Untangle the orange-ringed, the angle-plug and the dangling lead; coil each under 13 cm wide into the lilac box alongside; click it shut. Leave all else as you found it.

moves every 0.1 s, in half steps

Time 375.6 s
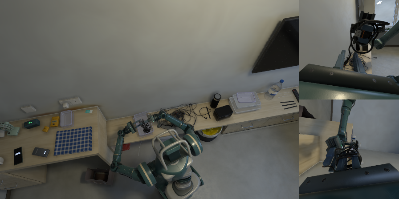C560 R448914426407509465504406465014e559949422 L450928439586492551550534421024e399929336

L500500500
L498500500500500500496
L500500500
L500500500500500500496
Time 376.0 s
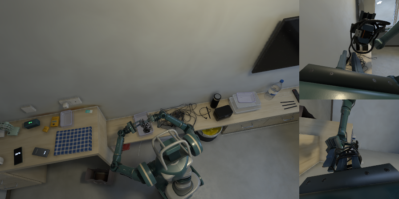C560 R448914426407509465504406465014e559949422 L450928439586492551550534421016e399929336

hold
L500500500500500500497
hold
L500500500500500500497
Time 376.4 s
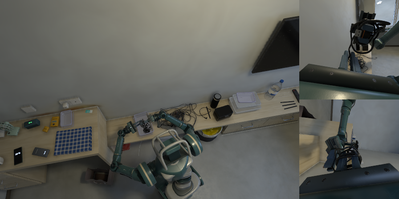C560 R448914426407509465504406465014e559949422 L450928439586492551551534421008e399929336

hold
hold
hold
L500500500500500500497
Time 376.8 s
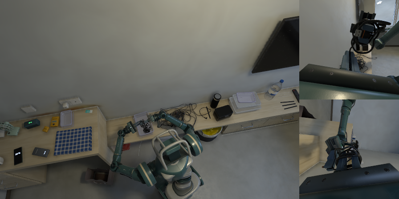C560 R448914426407509465504406465014e559949422 L450928439586492551551534421004e399929336

hold
hold
hold
L505498503
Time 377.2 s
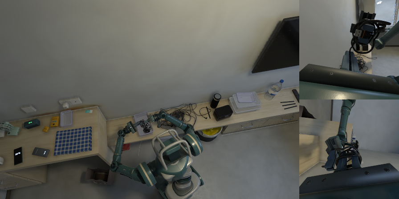C560 R448914426407509465504406465014e559949422 L450928439586492551551534421003e399929336

L513498507500500500511
hold
hold
L500500500
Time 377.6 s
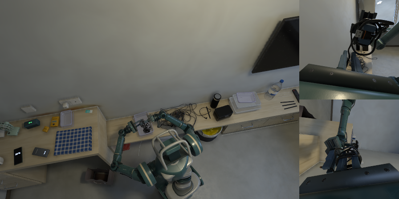C560 R448914426407509465504406465014e559949422 L452928440586492551551534421014e399930336

L502500500
L507498504
L515496508
L520494511
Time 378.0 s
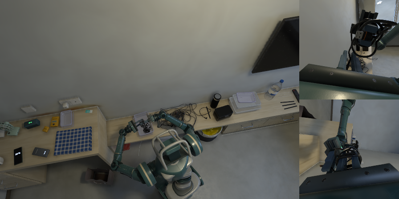C560 R448914426407509465504406465014e559949422 L454927441586492551551534421014e400930337

L518494511500500500496
L511498505
L504500501500500500497
hold
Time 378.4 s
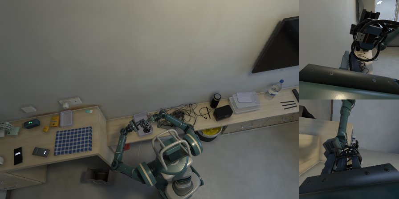C560 R448914426407509465504406465014e559949422 L456926442586492551550534421005e400930339

L500500500500500500497
hold
hold
hold
hold
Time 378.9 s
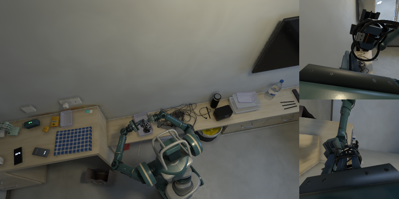C560 R448914426407509465504406465014e559949422 L456926442586492551550534421003e400930339

L500500500500500500506
hold
hold
hold
hold
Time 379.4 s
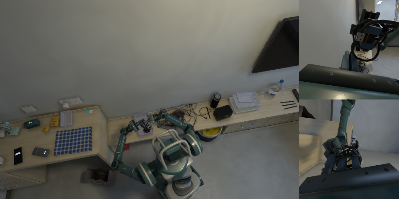C560 R448914426407509465504406465014e559949422 L456926442586492551550534421004e400930339

L500500500535500519500
L500498500567500539500
L500496500583500547500
L500496500586500545500
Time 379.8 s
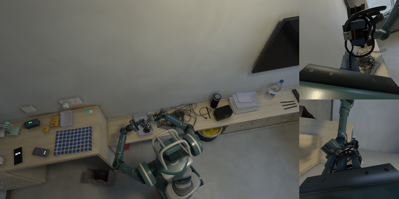C560 R448914426407509465504406465014e559949422 L456926442588492548539571441004e403932340

L500496498588500544500
L500494500588498544500
L500492500588498544500
L500492502589500542500
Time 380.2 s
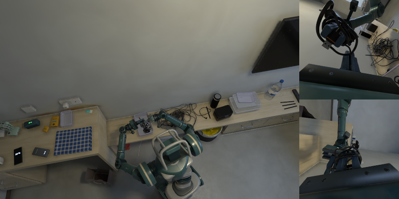C560 R448914426407509465504406465014e559949422 L456925442590491542511599497004e407936343

L500492502589500540500
L500492502590500538500
L500490502590498536500
L500490502590496536500
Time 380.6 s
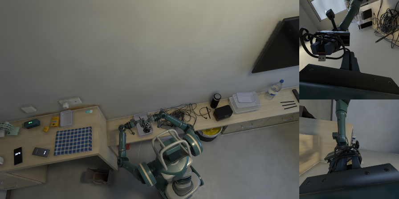C560 R448914426407509465504406465014e559949422 L456923442593491537485580558004e411937347

L500490502592494537500
L497492503592492535500
L497492503590492534500
L499492504590492534500
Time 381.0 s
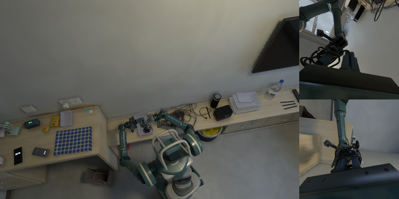C560 R448914426407509465504406465014e559949422 L455921442593491536467523592004e414939349

L500492502592492537500
L499494504590490534500
L500496502590490534500
L500496502592492535500
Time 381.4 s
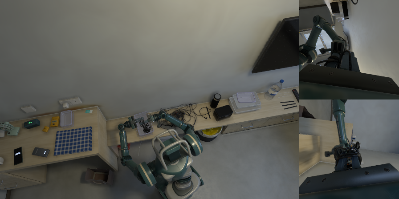C560 R448914426407509465504406465014e560949422 L455919443593491536464455582004e418941351

L500498502592492537500
L500500502584492535500
L500500502555494521500
L502502500522496510500
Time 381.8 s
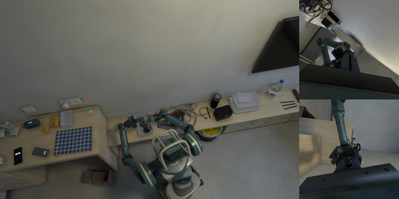C560 R448914426407509465504406465014e560949422 L455919443593491535476413542004e420942353

L502504500
hold
L500502500500500500510
hold
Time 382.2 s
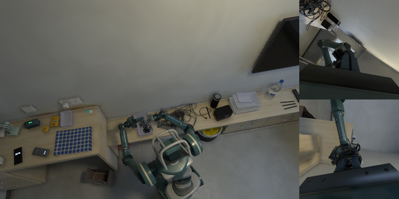C560 R448914426407509465504406465014e560949422 L455919443593492536476411540008e420942352

L500498500
L500494500
L500492500
L500494498
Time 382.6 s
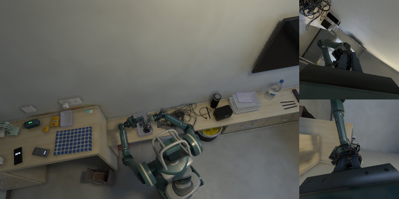C560 R448914426407509465505406465014e559949422 L455918443593492536476412540014e420942352

hold
L492500498
L483500496
L473500491
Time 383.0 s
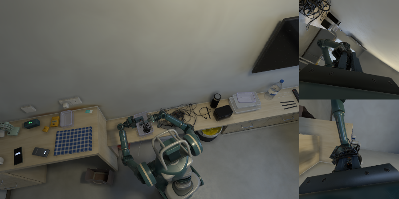C560 R448914426407509465504406465014e559949422 L453918443593492536476412540014e419942352

L472500489
L471500491
L471500491
L473502491
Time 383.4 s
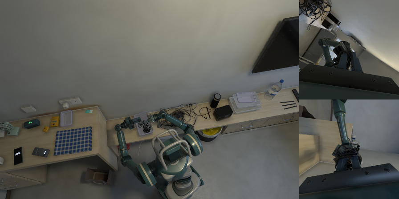C560 R448914426407509465504406465014e559949422 L448918441593492536476412540014e417941351

L473502491
L479502493
L488500497
hold
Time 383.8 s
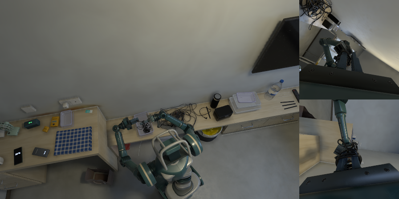C560 R448914426407509465504406465014e559949422 L444918439593491536476412540014e416940350

hold
hold
L505498505481502493508
L510494509461504484515
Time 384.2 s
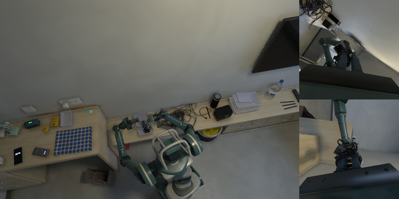C560 R448914426407509465504406465014e559949422 L444918440593492536475414545016e415940350

L508492510451506482500
L502492509453504482511
L494496507453504482500
L489502503451504480504
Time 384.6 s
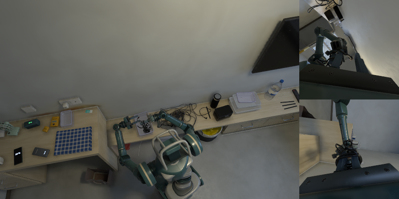C560 R448914426407509465504406465014e559949422 L444917441593492536467438572036e414937351

L481506502451504480500
L476510498453504482500
L475512494453506482500
L477514492453506482500
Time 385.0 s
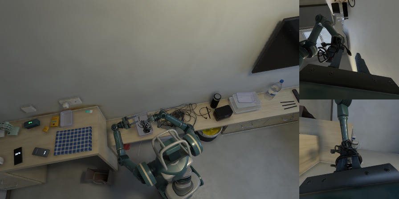C560 R448914426407509465504406465014e559949422 L440918441593492535464471589040e412935351

L481514491453504482500
L483514492453504482500
L484514490453504480500
L484514490455504483500
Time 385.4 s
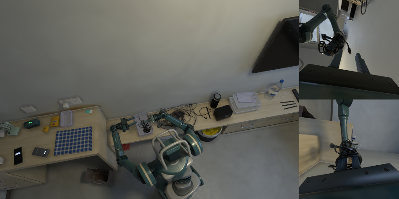C560 R448914426407509465504406465014e559949422 L436921439593491535465508593040e410934349

L489508493472502489500
hold
L500502500498500500500
hold
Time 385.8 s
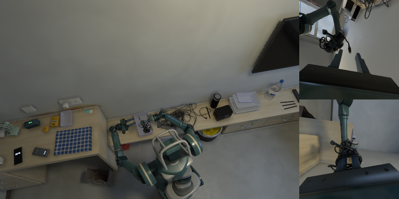C560 R448914426407509465504406465014e559949422 L435922438593491536467522592040e409934348

L500500500
hold
hold
hold
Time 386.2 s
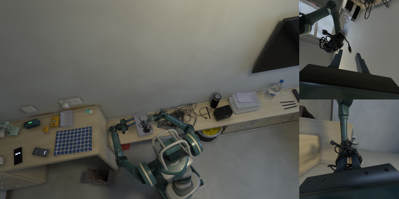C560 R448914426407509465504406465014e559949422 L435922438593491536467522592040e409934348

L507504496519490507540
L514508491538478513500
L518510486548474516500
L518508486548472516500
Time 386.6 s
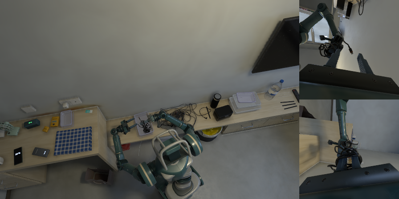C560 R448914426407509465504406465014e559949422 L437923437590490543457504590054e410940341

L517508488545472517500
L515508487544474515500
L508506492529484509500
L507502498
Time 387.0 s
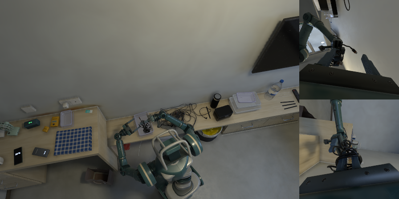C560 R448914426407509465504406465014e559949422 L440925434581484556442470576080e415949332

L514496510
L526494519
L532494522
L532494522500500500500
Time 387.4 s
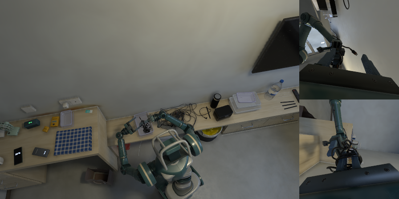C560 R448914426407509465504406465014e559949422 L444924438581483556442469576080e416949335

L534494523
L532494520500500500493
L522496511
L510498502500500500493
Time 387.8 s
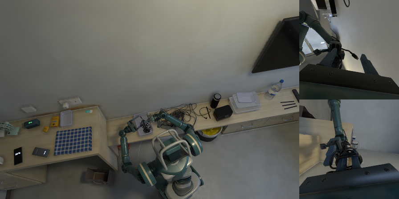C560 R448914426407509465504406465014e559949422 L451923441582483555442469576073e418949338

L503502497500500500493
L501502494500500500493
L501502494500500500493
L503500497500500500493
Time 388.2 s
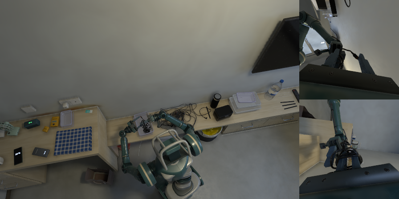C560 R448914426407509465504406465014e559949422 L451923440582483555442469576059e418950337

L503500497500500500493
L503500495500500500493
L503502495500500500493
L503502497500500500493
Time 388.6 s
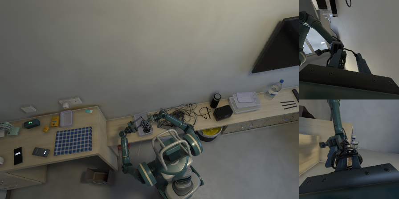C560 R448914426407509465504406465014e559949422 L452924440582483555442469576045e418950337

L503502497500500500493
L503500497500500500493
L503500497500500500493
L502500499500500500493
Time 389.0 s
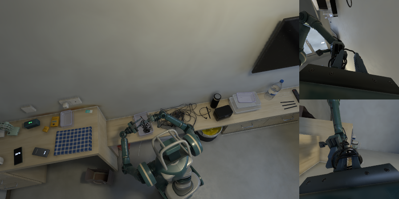C560 R448914426407509465504406465014e559949422 L452924439582483555442469576031e419950336

L500500500500500500493
L500500500500500500493
L500500500500500500493
L500500500500500500493
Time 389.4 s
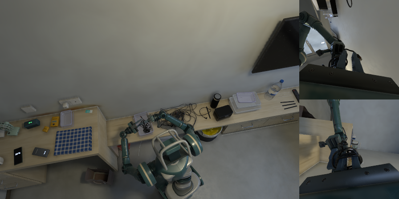C560 R448914426407509465504406465014e559949422 L452924439582483555442469576017e419950336

L500500500500500500493
L500500500500500500494
L500500500500500500496
hold
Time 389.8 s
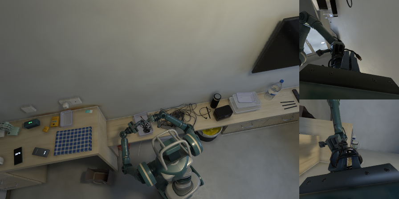C560 R448914426407509465504406465014e559949422 L452924439582483555442469576003e419950336

L500500500500500500509
L482504489
L455514473
L436520460
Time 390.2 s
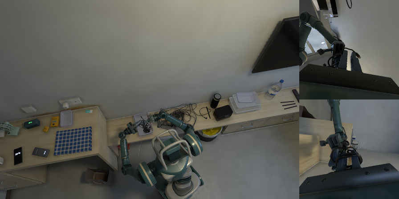C560 R448914426407509465504406465014e559949422 L448925436582483555442469576012e417950333

L432522457500500500518
R502504499484504490500 L438522467493496504500
R505508495459510476500 L449524480479490511500
R507518498441516463500 L459522492467486517500
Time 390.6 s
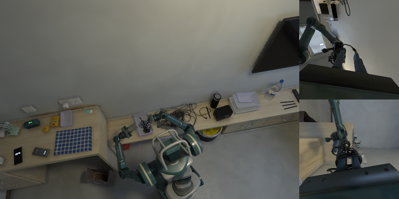C560 R449915425407511466496402478014e561948422 L435930429580490559441472576030e412948325

R505528503435522455500 L467522498460484519500
R505540514435530447500 L468522503457480523500
R505548524438538442500 L468522503457480523500
R505556532441546438500 L468522503457480523500e459452490
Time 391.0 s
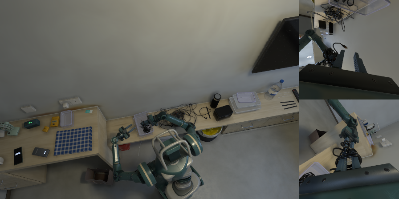C560 R450923428408531476463411527014e563945426 L429934430571521568434485574030e402939320

R503564538443554437500e473486516 L471522501457482523500
R503568546447562438500 L469522501457482523500
R502570552449570440500 L467522498457480523500
R503570556454578442500 L467522498457480523500
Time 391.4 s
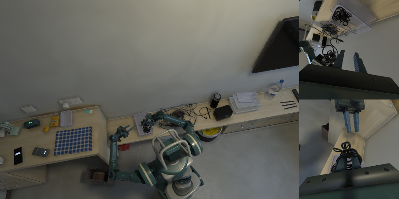C560 R450937437423564494454451574014e556942429 L422939430555552565426495567030e395929321

R504570559460582445500 L468522496458480521500
R504570561465586448500 L474516498467484517500
R504568561470588454500
R501564562477592459500
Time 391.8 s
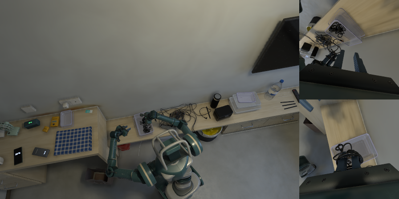C560 R451951450454588512498485599014e542938430 L417942429541571557419500559030e392923325

R500560562483592467500 L500500500
R498554559488590474500 L500500500
R497548557492586484500
R494540552494584492500
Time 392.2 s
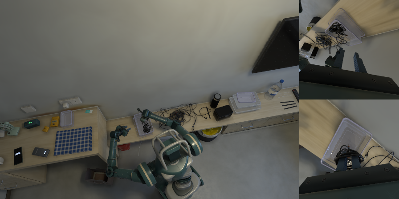C560 R451962461482596521550491586014e527933427 L417942429542571557419500559030e392923325

R491534547496580501500
R488526540496576509500
R488516534496574516500
R490508522497554514500
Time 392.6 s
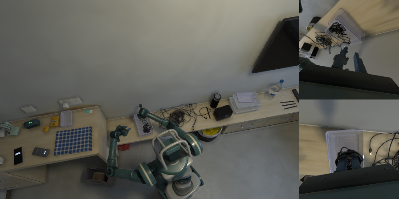C560 R449969470494597524592496540014e519930424 L417942429542571557419500559030e392923325

R495504511498526508500
hold
R500500500
hold
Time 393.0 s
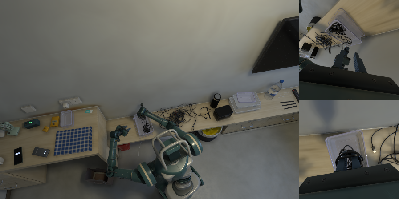C560 R448969472493597524596500529014e517929423 L417942429542571557419500559030e392923325

hold
hold
hold
hold
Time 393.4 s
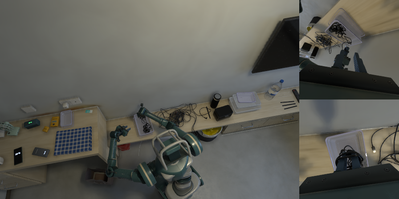C560 R448969472493597524596500529014e517929423 L417942429542571557419500559030e392923325

hold
hold
hold
hold
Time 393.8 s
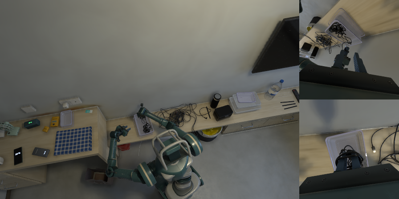C560 R448969472493597524596500529014e517929423 L417942429542571557419500559030e392923325

R496514509
R491528519
R489536522
R489536520
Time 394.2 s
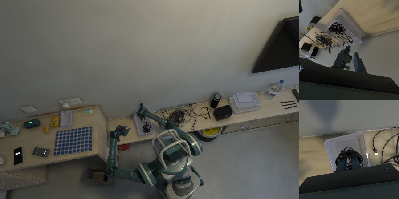C560 R447973474493597523596500529014e515927423 L417942429542571557419500559030e392923325

R490536514
R494536509
R497536505
R497536503
